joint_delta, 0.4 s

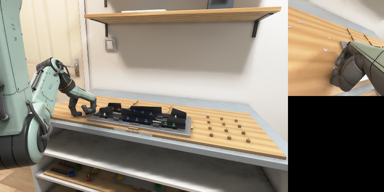R joints -52 -7 120 -30 -91 61, 405 263 9, 2 11 -99, 97 -24 -1, 3, tips 22 40 128, 24 72 130, 8 52 89, -14 49 79. Torso joints 678. Base. Camera -8 -375 312, 78 56 -27, 59 -81 3

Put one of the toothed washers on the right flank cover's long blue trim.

R500500499501500500497t500503500i501494500m500500500r500500499 B500500500
